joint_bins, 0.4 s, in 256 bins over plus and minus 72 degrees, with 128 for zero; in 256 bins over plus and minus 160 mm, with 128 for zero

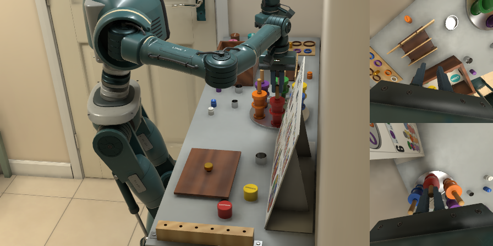R joints 82 33 -82 90 -97 95 -20, 499 -146 141, -1 -2 -100, -97 23 0, 12. L joints 90 39 -94 86 -89 86 -9, 520 206 141, 0 0 -100, -83 -55 0, 29. Torso joints 454. Base. Camera 284 -1763 1009, -5 86 -52, 100 1 -8

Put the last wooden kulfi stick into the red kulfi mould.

129 128 128 128 129 129 128 57 128 128 128 128 128 128 128 66 128 128 128 128
